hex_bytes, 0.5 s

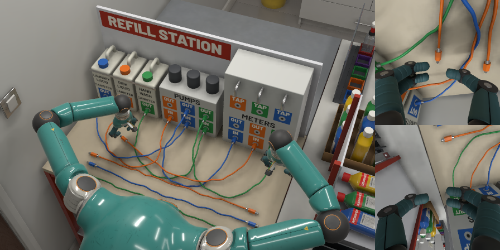R 282 1384 937, 14 97 20, -81 0 58, 30, tips 0 -24 129, 12 23 131, -12 23 130. L -332 1553 1263, -14 97 20, -72 4 -69, 29, tips 0 24 129, 12 -22 130, -12 -23 131. Base. Camera 1623, -3 77 64, 100 3 0

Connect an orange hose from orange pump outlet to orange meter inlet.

800800800800800800C3E80080080080080080080080080087E81B99A7F38817FBD048007E37F880080F7F98008197FA800800800
